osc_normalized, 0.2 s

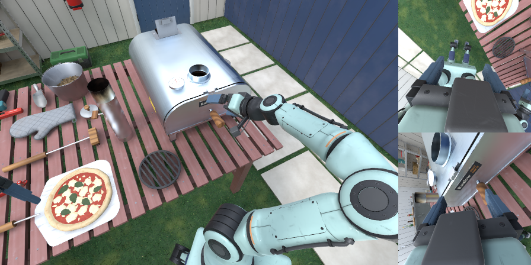R 64 -554 271, 73 -39 -57, -68 -29 -67, 94. L 296 -20 442, 0 0 -100, 0 -100 0, 94. Camera -21 -69 790, 19 -55 -82, -95 -32 0

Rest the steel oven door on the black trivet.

[-0.073, -0.088, -0.092, 0.035, -0.188, -0.137, -0.89, 0.000, 0.000, 0.000, 0.000, 0.000, 0.000, -1.00]
